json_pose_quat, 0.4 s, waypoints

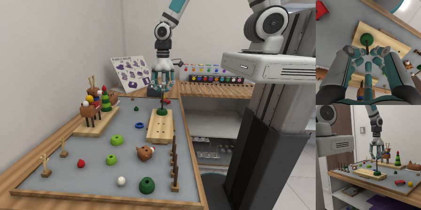R 456 -21 1042, -2 3 -100, 48 88 2, 25, tips 0 -21 147, 20 -6 147, 12 17 147, -12 16 146, -20 -6 147. Base. Camera 444 677 1249, 4 -92 -39, -100 -6 3
{"arm": {"position": [0.456, -0.021, 1.042], "rotation": [0.012, -0.246, -0.969, -0.013], "gripper": 0.025, "thumb": [0.000, -0.021, 0.147], "index": [0.020, -0.006, 0.147], "middle": [0.012, 0.017, 0.147], "ring": [-0.012, 0.016, 0.146], "little": [-0.020, -0.006, 0.147]}, "base": [0.000, 0.000, 0.000]}

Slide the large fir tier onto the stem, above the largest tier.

{"arm": {"position": [0.506, 0.046, 1.047], "rotation": [0.008, -0.247, -0.969, -0.008], "gripper": 0.059, "thumb": [0.000, -0.039, 0.147], "index": [0.036, -0.012, 0.147], "middle": [0.023, 0.031, 0.147], "ring": [-0.023, 0.031, 0.146], "little": [-0.037, -0.012, 0.147]}}
